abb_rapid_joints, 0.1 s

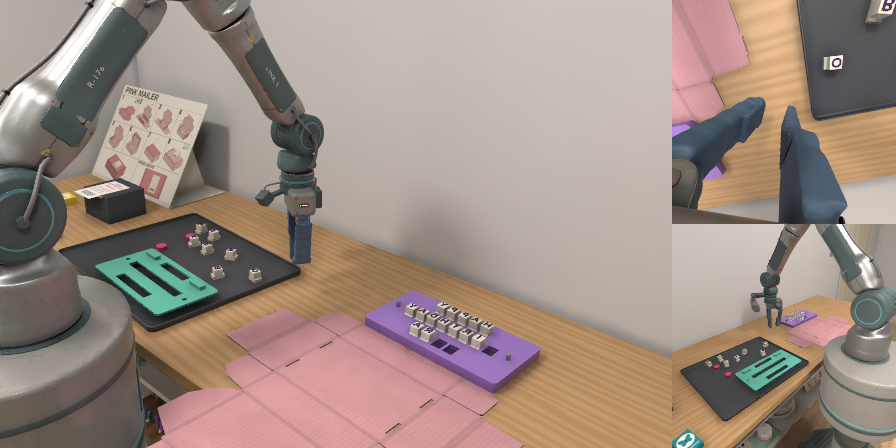R joints -8 35 110 -1 34 30, 541 68 843, 0 -1 -100, 38 93 0, 25. Torso joints 145. Base. Camera -66 -869 1371, 55 74 -38, 81 -59 2
MoveAbsJ [-7.8,35.4,110.0,-0.6,34.4,30.4], vmax, fine, tool0;
g_MoveTo 25.0;
Set_torso [145.0];
Set_base [0.0,0.0,0.0];

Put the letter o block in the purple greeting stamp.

MoveAbsJ [-14.0,34.7,112.9,0.4,32.7,22.1], vmax, fine, tool0;
